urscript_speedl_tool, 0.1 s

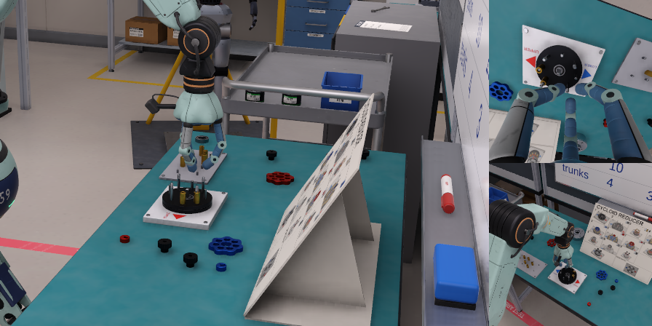R -68 563 1527, 1 100 0, 45 -1 89, 19, tips 0 -18 147, 15 9 146, -15 9 146. Base. Camera 656, 2 34 94, 100 -5 0

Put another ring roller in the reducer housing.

speedl(in_tool([0.166, 0.210, 0.018, -0.01, 0.03, 0.82]), a=5)
rq_move(219)
set_thumb([0.000, 0.000, 0.000])
set_index([0.000, 0.000, 0.000])
set_middle([0.000, 0.000, 0.000])
set_base([0.000, 0.000, 0.00])
